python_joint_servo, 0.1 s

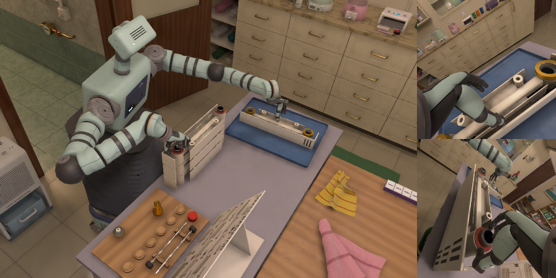R joints 62 92 -27 133 119 -76 39, 417 -208 1023, 1 0 -100, 71 70 0, 31, tips 12 9 91, 13 69 92, 5 37 57. L joints 88 34 -45 44 71 -115 143, 733 275 931, 24 -14 -96, -17 -98 10, 66, tips 13 0 104, 18 -79 106, 3 -79 105. Torso joints 183. Base. Camera 821 -1034 1968, -23 68 -69, 93 36 4
right.servo_j([1.085, 1.607, -0.474, 2.326, 2.077, -1.320, 0.688])
right.gripper.move(0.031)
right.move_thumb(0.012, 0.009, 0.091)
right.move_index(0.013, 0.069, 0.092)
right.move_middle(0.005, 0.037, 0.057)
left.servo_j([1.529, 0.586, -0.790, 0.763, 1.231, -2.002, 2.497])
left.gripper.move(0.066)
left.move_thumb(0.013, 0.000, 0.104)
left.move_index(0.018, -0.079, 0.106)
left.move_middle(0.003, -0.079, 0.105)
torso.move(0.183)
base.move(0.000, 0.000, 0.000)

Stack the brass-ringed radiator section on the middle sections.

right.servo_j([1.097, 1.611, -0.472, 2.321, 2.094, -1.329, 0.688])
right.gripper.move(0.032)
right.move_thumb(0.013, 0.009, 0.091)
right.move_index(0.012, 0.070, 0.092)
right.move_middle(0.005, 0.037, 0.060)
